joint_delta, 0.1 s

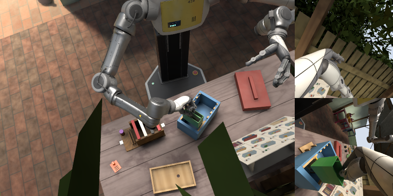R joints 42 46 -39 93 -72 66 71, 577 -78 241, 43 46 -78, -65 75 10, 0, tips 17 43 134, 18 59 135, 7 48 68, -12 47 60. L joints 53 72 -34 136 32 -53 136, 623 150 594, 42 -85 -30, -91 -40 -13, 104, tips 9 10 133, 25 -112 135, 6 -113 135, -11 -113 131. Torso joints 811. Base. Camera 1016 -275 1405, -45 0 -90, 22 97 -11

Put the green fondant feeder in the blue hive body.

R505500493495494507491500t503526488i505474488m500500500r500500500 B500500500
